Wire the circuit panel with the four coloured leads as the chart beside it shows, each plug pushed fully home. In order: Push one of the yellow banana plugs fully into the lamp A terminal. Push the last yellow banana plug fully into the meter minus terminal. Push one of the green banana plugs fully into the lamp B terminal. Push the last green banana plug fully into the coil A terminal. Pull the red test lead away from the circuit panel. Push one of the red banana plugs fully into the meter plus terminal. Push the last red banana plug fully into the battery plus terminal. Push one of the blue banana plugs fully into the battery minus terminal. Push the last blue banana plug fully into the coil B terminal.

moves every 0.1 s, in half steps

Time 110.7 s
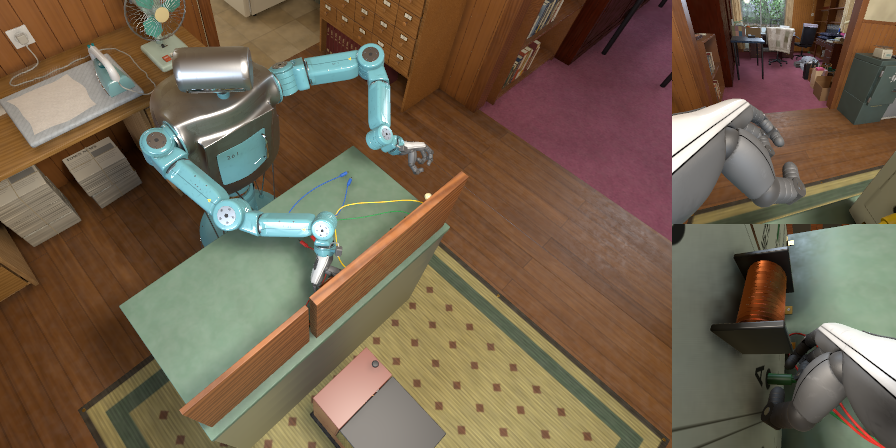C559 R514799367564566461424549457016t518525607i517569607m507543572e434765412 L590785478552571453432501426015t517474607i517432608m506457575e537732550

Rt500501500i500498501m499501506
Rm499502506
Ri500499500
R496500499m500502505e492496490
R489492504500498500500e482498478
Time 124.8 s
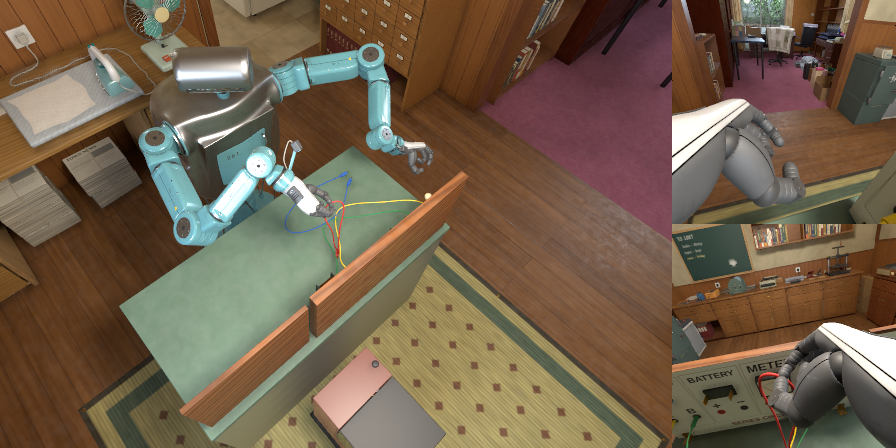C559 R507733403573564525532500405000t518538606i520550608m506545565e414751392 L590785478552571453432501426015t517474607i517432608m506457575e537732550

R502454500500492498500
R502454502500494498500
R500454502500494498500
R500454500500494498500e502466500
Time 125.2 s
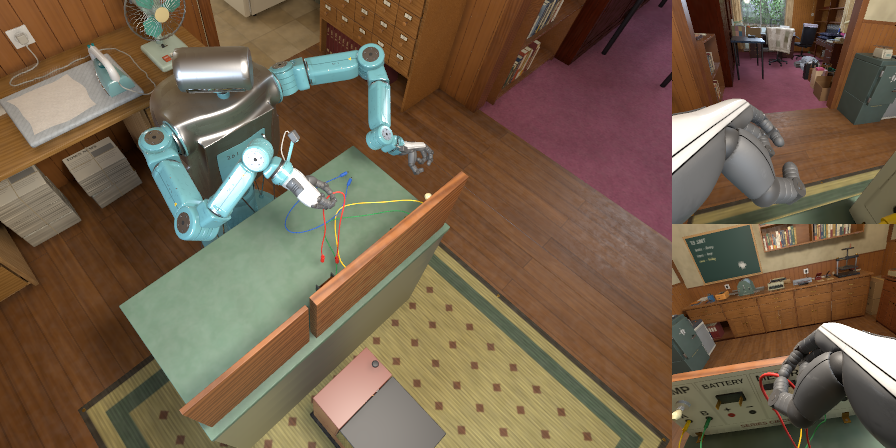C559 R507723403572563529537500407000t518538606i520550608m506545565e416746392 L590785478552571453432501426015t517474607i517432608m506457575e537732550

R500454500500494498500
R500454500500494498500
R502454502501494496500
R502466502500496498500
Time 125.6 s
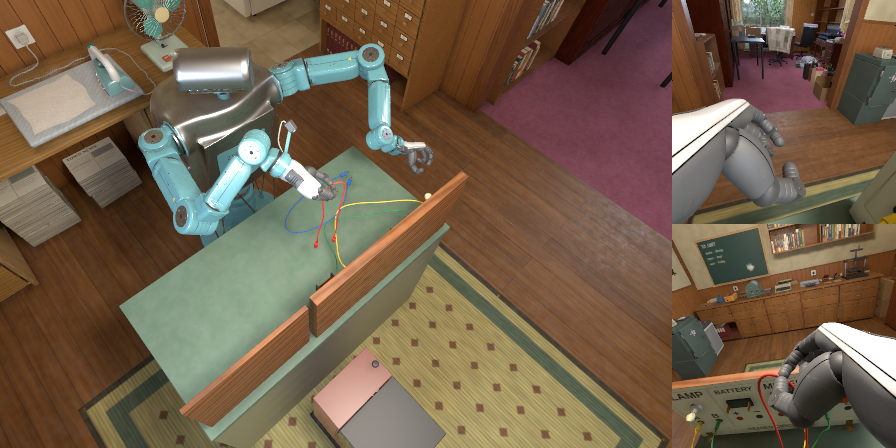C559 R508713404572562533541500409000t518538606i520550608m506545565e417739393 L590785478552571453432501426015t517474607i517432608m506457575e537733550

R500480500500498498500
R500490498
hold
hold
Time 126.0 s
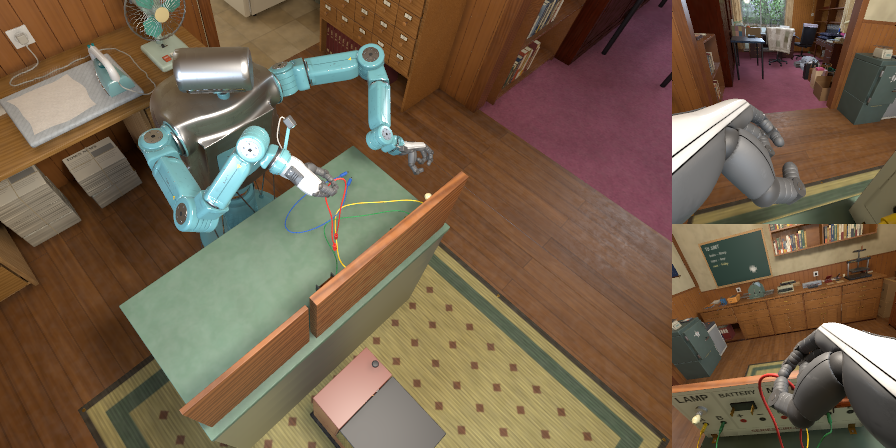C559 R508711403572561533542500409000t518538606i520550608m506545565e417737394 L590785478552571453432501426015t517474607i517432608m506457575e537733550

hold
hold
hold
hold
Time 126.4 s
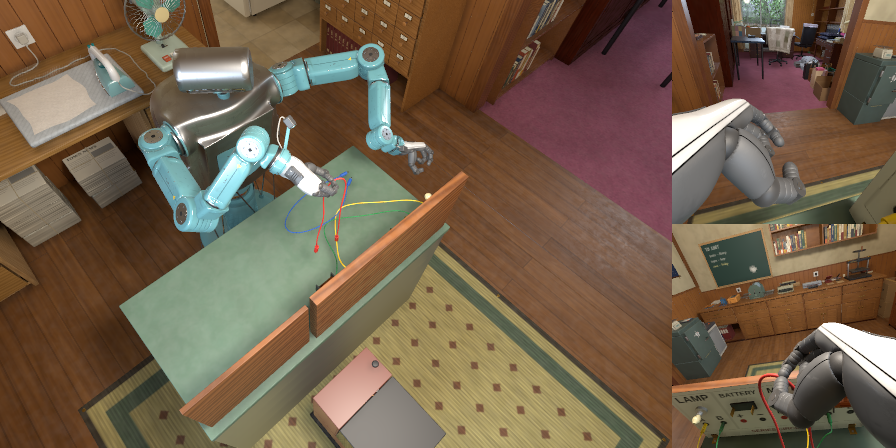C559 R508711403572561533542500409000t518538606i520550608m506545565e417737394 L590785478552571453432501426015t517474607i517432608m506457575e537733550

hold
hold
hold
hold
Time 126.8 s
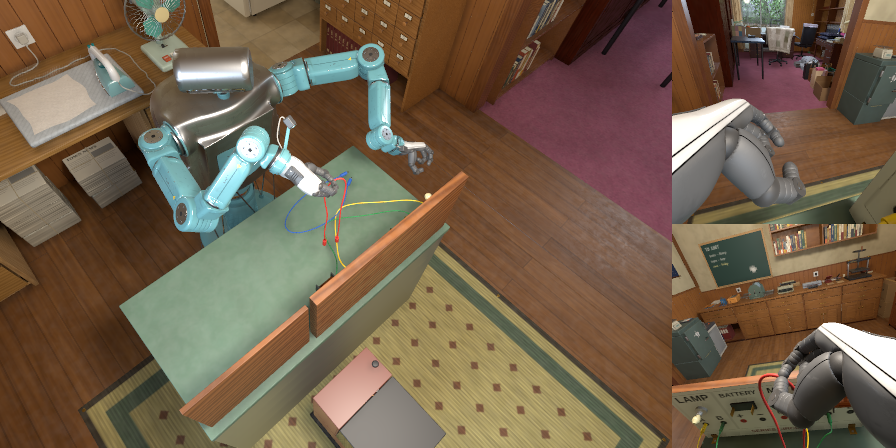C559 R508711403572561533542500409000t518538606i520550608m506545565e417737394 L590785478552571453432501426015t517474607i517432608m506457575e537733550

hold
hold
hold
hold
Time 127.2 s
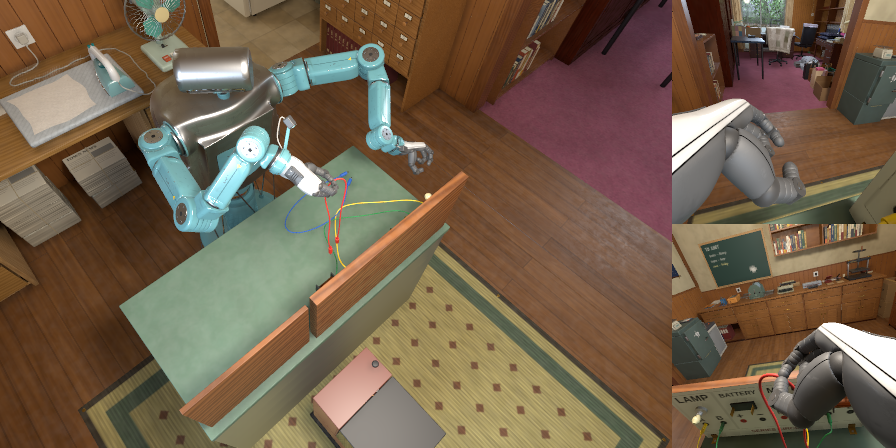C559 R508711403572561533542500409000t518538606i520550608m506545565e417737394 L590785478552571453432501426015t517474607i517432608m506457575e537733550

R500500500500498502500
hold
R500500500500500500500
hold
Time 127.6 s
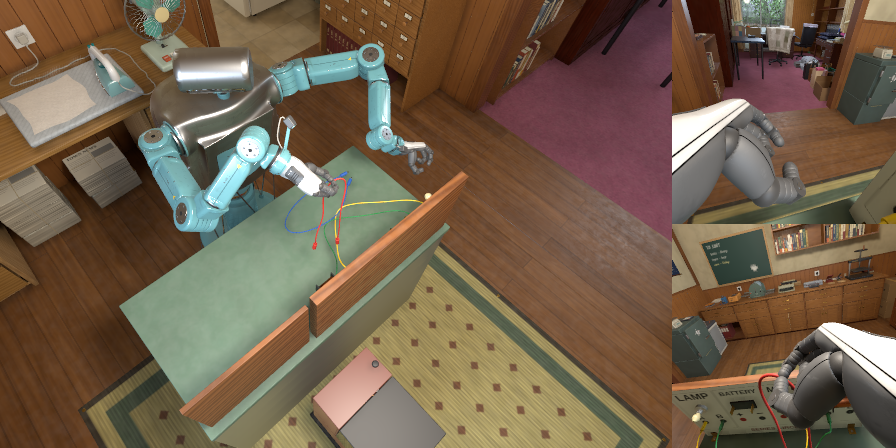C559 R508711403571562534543500410000t518538606i520550608m506545565e417737394 L590785478552571453432501426015t517474607i517432608m506457575e537733550

hold
hold
hold
hold
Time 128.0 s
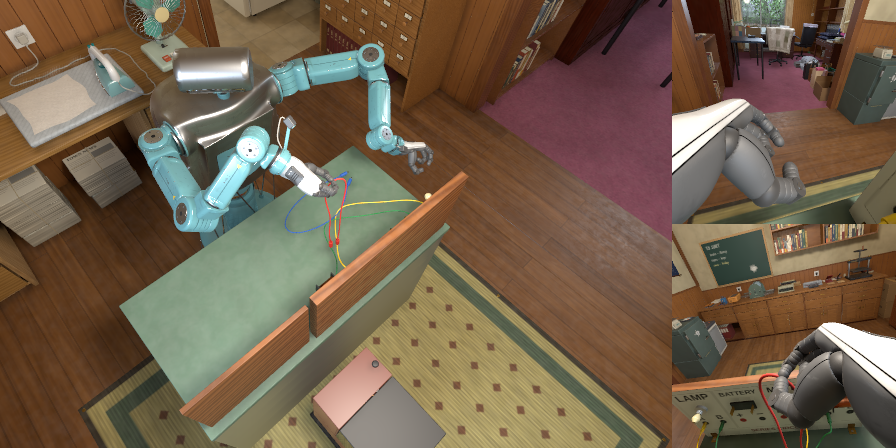C559 R508711403571562534543500410000t518538606i520550608m506545565e417737394 L590785478552571453432501426015t517474607i517432608m506457575e537733550

hold
hold
hold
hold
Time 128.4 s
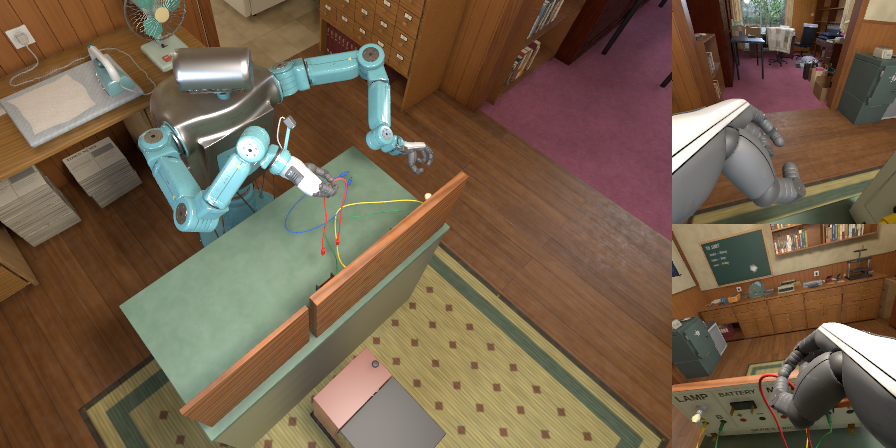C559 R508711403571562534543500410000t518538606i520550608m506545565e417737394 L590785478552571453432501426015t517474607i517432608m506457575e537733550

hold
hold
hold
hold
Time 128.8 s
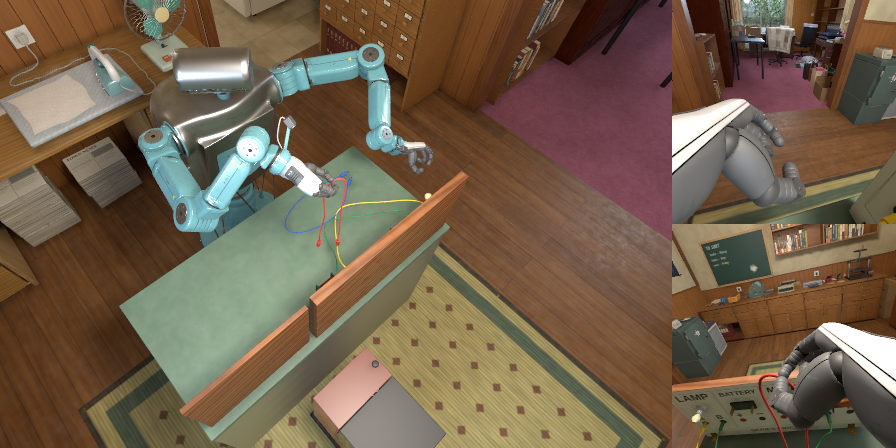C559 R508711403571562534543500410000t518538606i520550608m506545565e417737394 L590785478552571453432501426015t517474607i517432608m506457575e537733550

hold
hold
hold
hold
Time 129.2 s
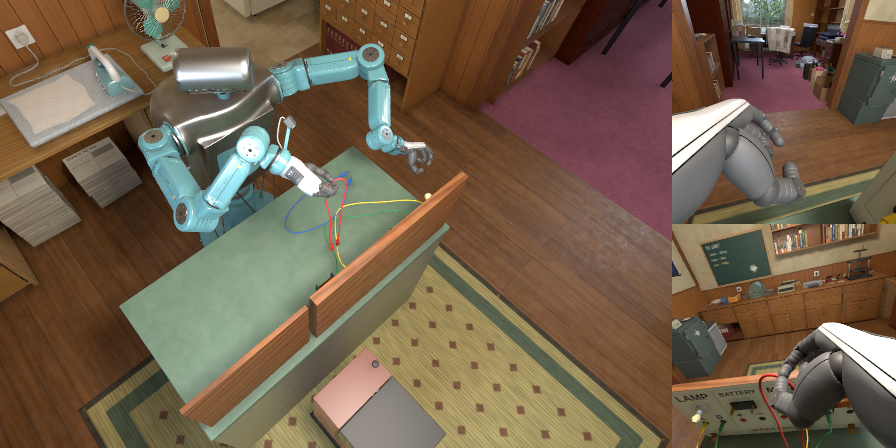C559 R508711403571562534543500410000t518538606i520550608m506545565e417737394 L590785478552571453432501426015t517474607i517432608m506457575e537733550

hold
hold
hold
hold
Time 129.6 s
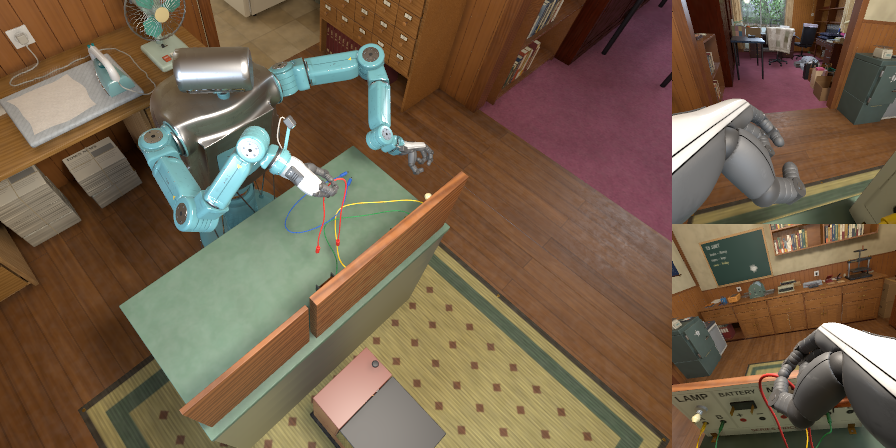C559 R508711403571562534543500410000t518538606i520550608m506545565e417737394 L590785478552571453432501426015t517474607i517432608m506457575e537733550

hold
hold
hold
hold
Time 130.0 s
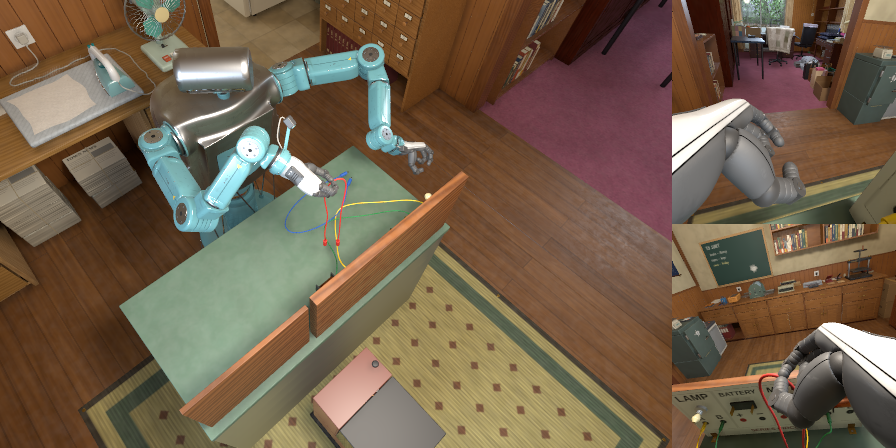C559 R508711403571562534543500410000t518538606i520550608m506545565e417737394 L590785478552571453432501426015t517474607i517432608m506457575e537733550

hold
hold
hold
hold
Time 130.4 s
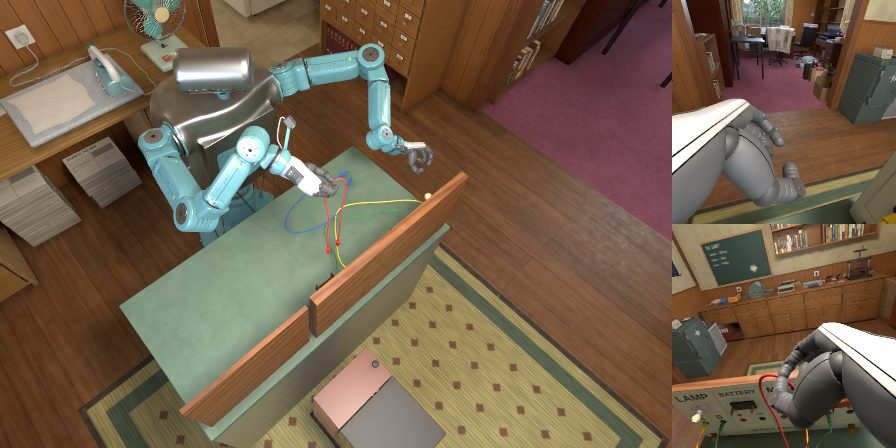C559 R508711403571562534543500410000t518538606i520550608m506545565e417737394 L590785478552571453432501426015t517474607i517432608m506457575e537733550

hold
hold
hold
hold
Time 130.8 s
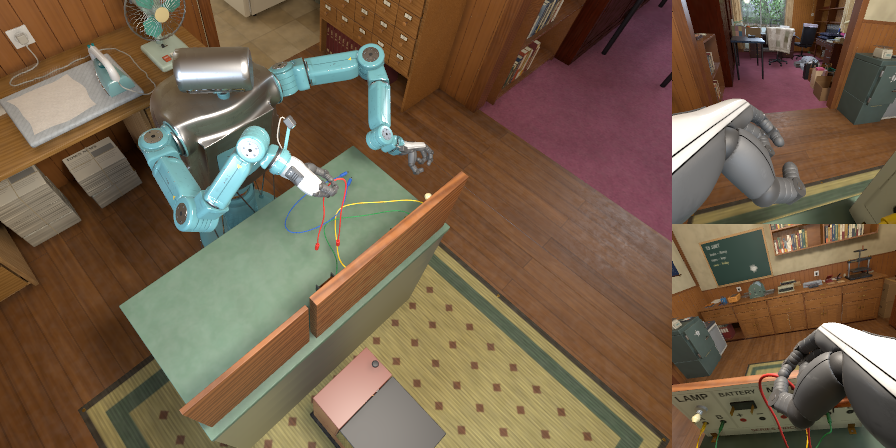C559 R508711403571562534543500410000t518538606i520550608m506545565e417737394 L590785478552571453432501426015t517474607i517432608m506457575e537733550

hold
hold
hold
hold
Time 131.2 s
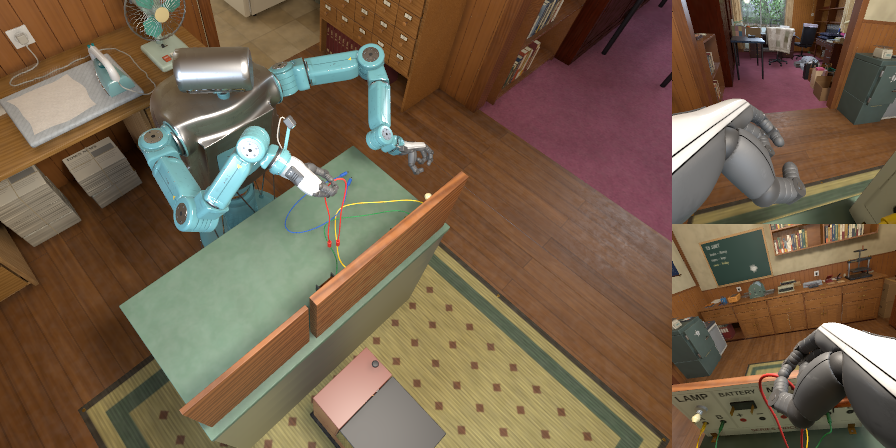C559 R508711403571562534543500410000t518538606i520550608m506545565e417737394 L590785478552571453432501426015t517474607i517432608m506457575e537733550

hold
hold
hold
hold
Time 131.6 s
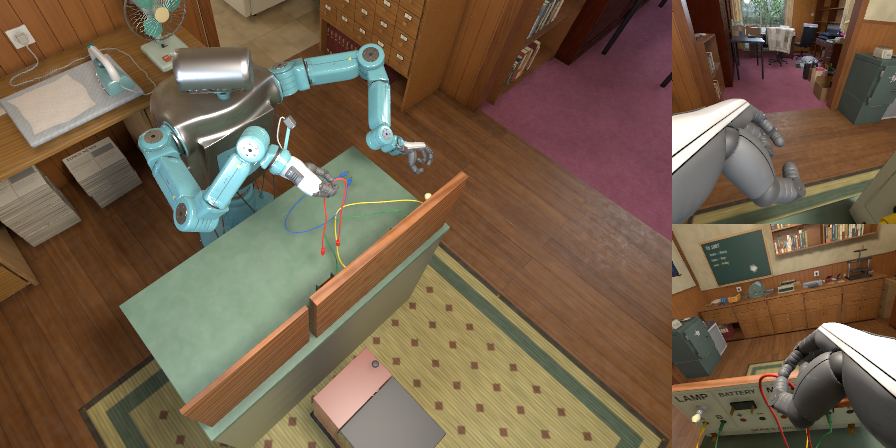C559 R508711403571562534543500410000t518538606i520550608m506545565e417737394 L590785478552571453432501426015t517474607i517432608m506457575e537733550

hold
hold
hold
hold
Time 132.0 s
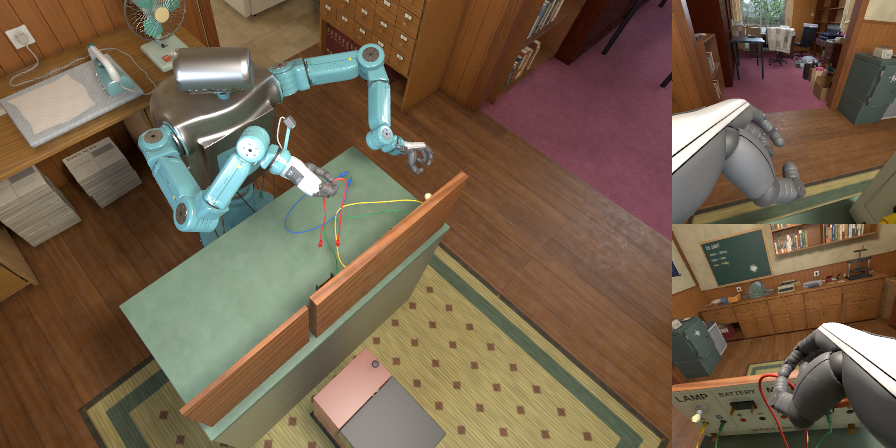C559 R508711403571562534543500410000t518538606i520550608m506545565e417737394 L590785478552571453432501426015t517474607i517432608m506457575e537733550

hold
hold
hold
hold
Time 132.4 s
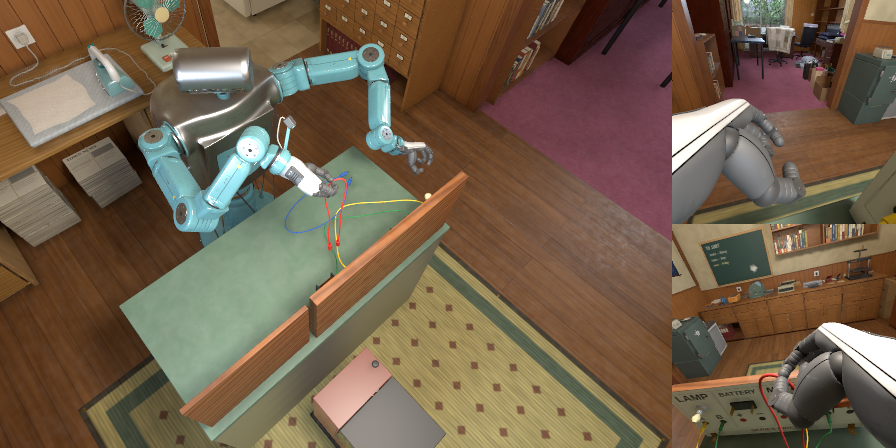C559 R508711403571562534543500410000t518538606i520550608m506545565e417737394 L590785478552571453432501426015t517474607i517432608m506457575e537733550

hold
hold
hold
hold
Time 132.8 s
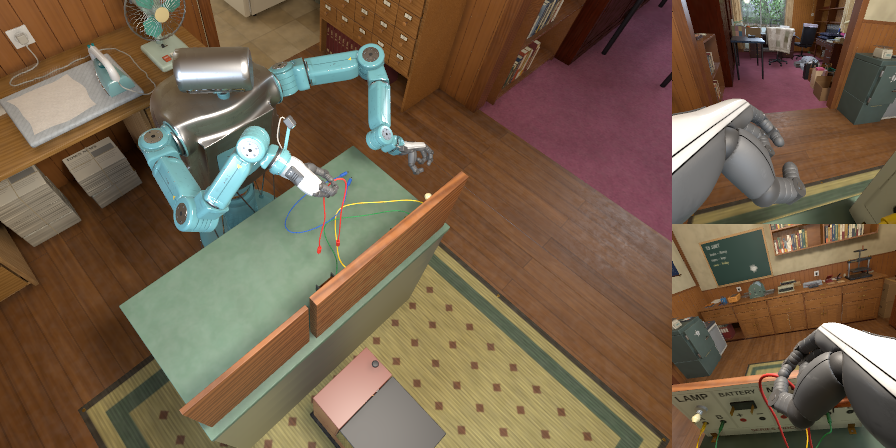C559 R508711403571562534543500410000t518538606i520550608m506545565e417737394 L590785478552571453432501426015t517474607i517432608m506457575e537733550

hold
hold
hold
hold
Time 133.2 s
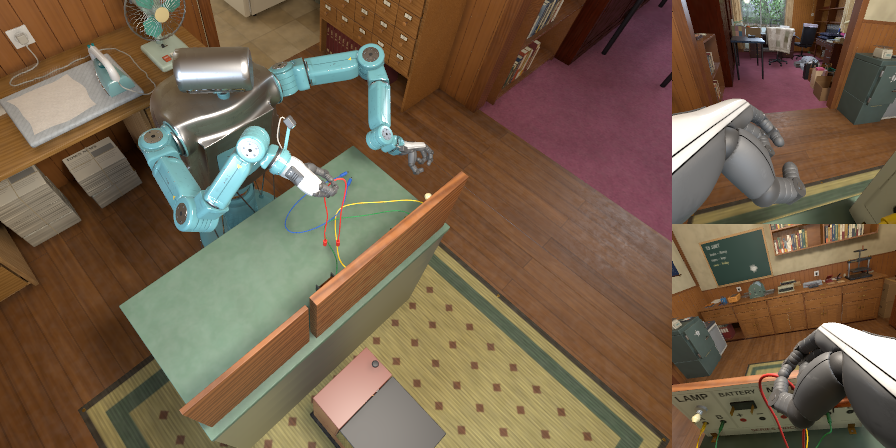C559 R508711403571562534543500410000t518538606i520550608m506545565e417737394 L590785478552571453432501426015t517474607i517432608m506457575e537733550

hold
hold
hold
hold
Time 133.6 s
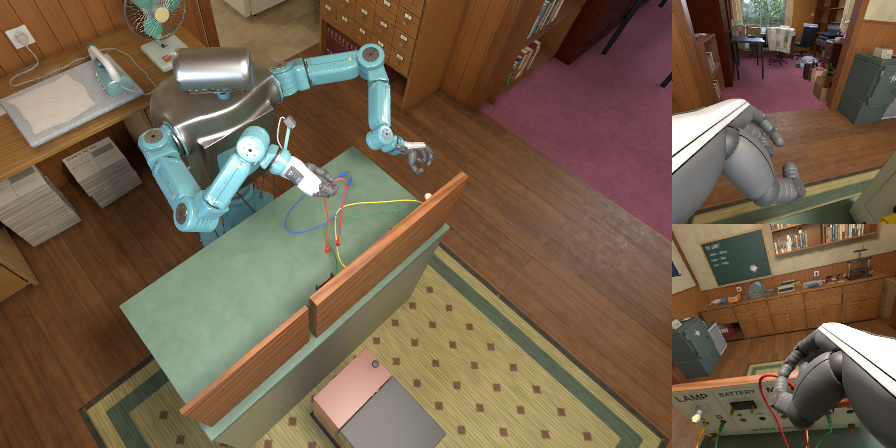C559 R508711403571562534543500410000t518538606i520550608m506545565e417737394 L590785478552571453432501426015t517474607i517432608m506457575e537733550

hold
hold
hold
hold
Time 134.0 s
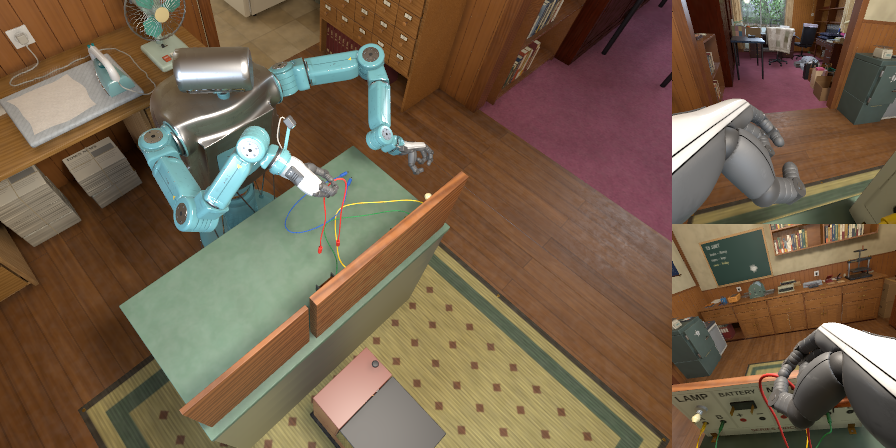C559 R508711403571562534543500410000t518538606i520550608m506545565e417737394 L590785478552571453432501426015t517474607i517432608m506457575e537733550

hold
hold
hold
hold
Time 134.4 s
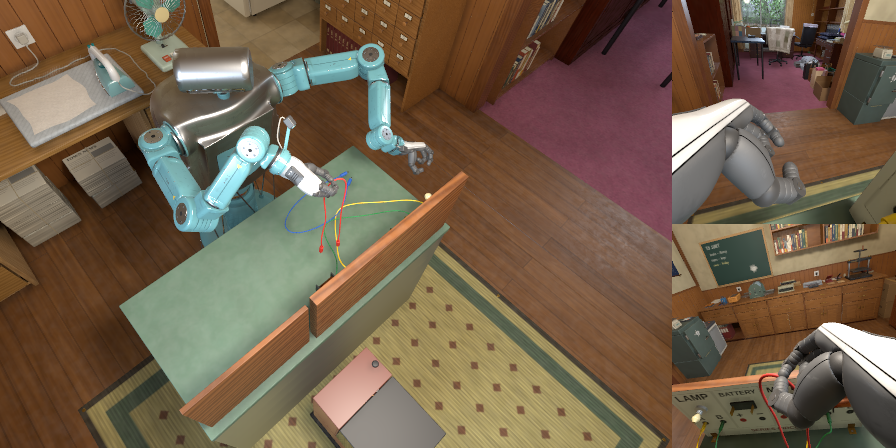C559 R508711403571562534543500410000t518538606i520550608m506545565e417737394 L590785478552571453432501426015t517474607i517432608m506457575e537733550

hold
hold
hold
hold
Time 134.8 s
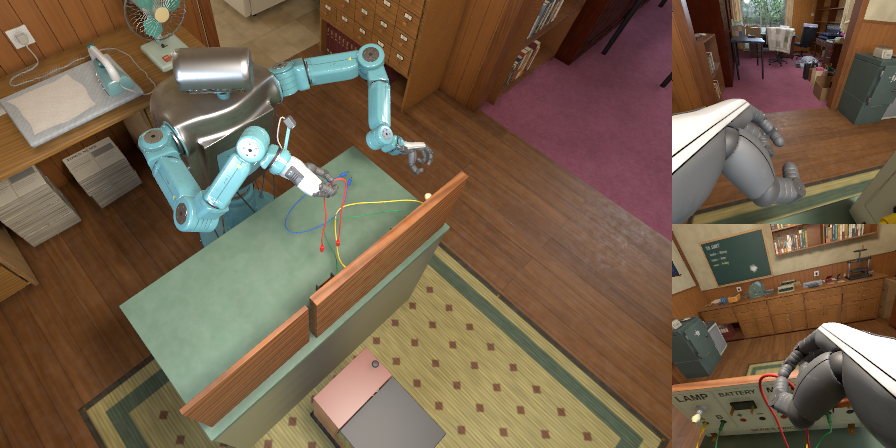C559 R508711403571562534543500410000t518538606i520550608m506545565e417737394 L590785478552571453432501426015t517474607i517432608m506457575e537733550

hold
hold
hold
hold
